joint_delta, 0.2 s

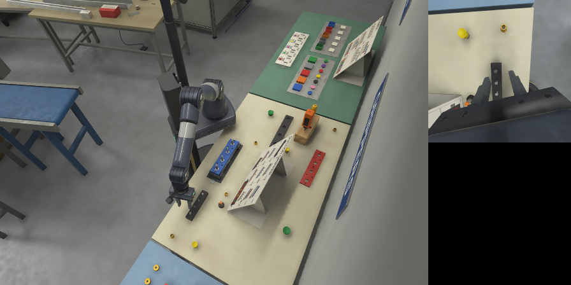R joints 127 57 57 0 54 1, -318 -506 120, -12 -16 -98, -79 61 -1, 42. Torso joints 577. Base. Camera -300 -1101 1356, 17 57 -81, 92 -39 -9

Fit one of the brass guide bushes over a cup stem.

R514576377498516486500 B500500500
